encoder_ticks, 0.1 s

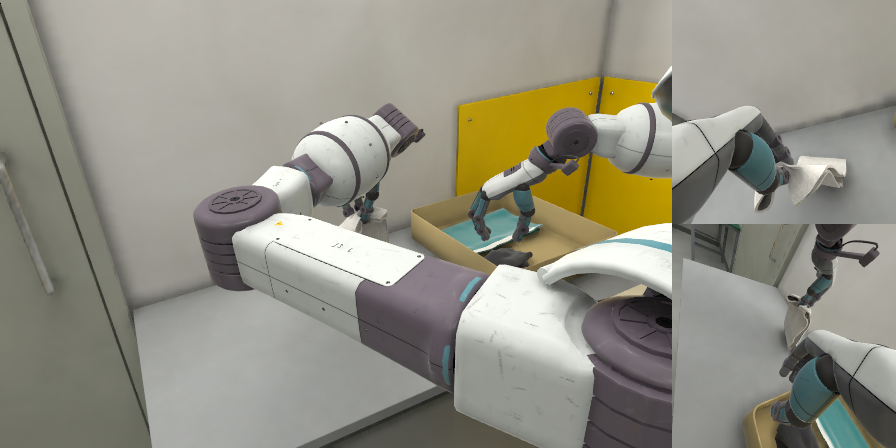R joints 103 63 -70 121 78 -62 13, 656 -181 182, -1 1 -100, 71 70 0, 46, tips 21 25 153, 30 91 155, 6 91 154. L joints 120 29 -87 91 53 -89 84, 868 60 214, 1 0 -100, -92 -38 -1, 0, tips 14 -42 153, 31 -60 154, 7 -66 156. Torso joints 406. Base. Camera -85 524 704, 83 -35 -44, -42 -90 -8
3216,2766,1249,3426,2939,1348,2199,46,21,25,153,30,91,155,6,91,154,3409,2375,1063,3085,2648,1030,3004,0,14,-42,153,31,-60,154,7,-66,156,406,0,0,2048

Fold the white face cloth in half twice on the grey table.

3216,2766,1248,3426,2938,1348,2199,45,21,25,153,30,91,155,6,91,154,3403,2398,1061,3136,2651,1028,3009,0,25,-78,138,28,-40,144,7,-52,149,407,0,0,2048
